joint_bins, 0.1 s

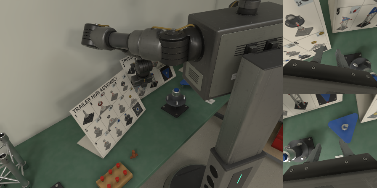R joints 85 16 -115 119 -63 -36 -16, 438 -87 173, 30 15 -94, 43 -90 0, 59. L joints 87 42 -124 133 -64 -45 0, 405 289 173, 34 2 -94, 8 -100 1, 39. Torso joints 894. Base. Camera -504 556 885, 75 -22 -62, -32 -95 -4

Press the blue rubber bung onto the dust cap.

128 127 128 128 127 128 129 136 128 129 128 128 129 128 126 90 128 128 128 128
